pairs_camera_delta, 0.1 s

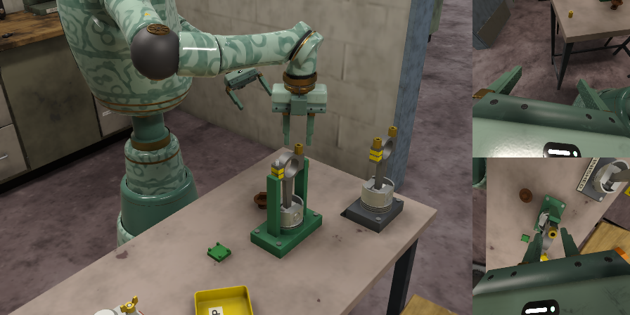R 135 -41 1046, 4 86 51, 99 3 -13, 36. L 65 -201 1644, 52 81 -28, -85 44 -29, 110. Base. Camera 1555, -4 -86 -52

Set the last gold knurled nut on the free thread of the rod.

R: position x=+2 y=-22 z=+4 rotation rx=-0.1 ry=-2.1 rz=-1.3 | L: position x=+0 y=+0 z=+0 | base forward=+0 left=+0 turn_left=+0.0
